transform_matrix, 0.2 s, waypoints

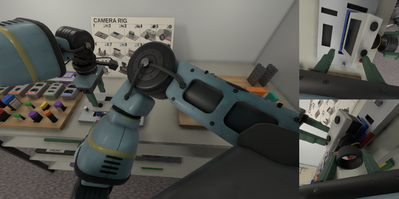R 486 9 59, 92 -29 -27, -39 -58 -72, 56. L 598 -15 119, 1 -1 -100, -85 52 -1, 66. Base. Head -27 47. Camera 199 -36 467, 62 -31 -73, -45 -89 0
right matrix: -0.051 -0.388 0.920 0.486 -0.761 -0.582 -0.287 0.009 0.647 -0.715 -0.266 0.059; gripper: 0.056
left matrix: -0.525 -0.851 0.007 0.598 -0.851 0.525 -0.006 -0.015 0.001 -0.009 -1.000 0.119; gripper: 0.066
base: 0.000 0.000 0.000
head: -0.465 0.812

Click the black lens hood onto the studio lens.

right matrix: -0.050 -0.389 0.920 0.487 -0.761 -0.581 -0.287 0.009 0.646 -0.715 -0.267 0.058; gripper: 0.046
left matrix: -0.519 -0.855 -0.003 0.601 -0.855 0.519 -0.007 -0.013 0.007 -0.001 -1.000 0.091
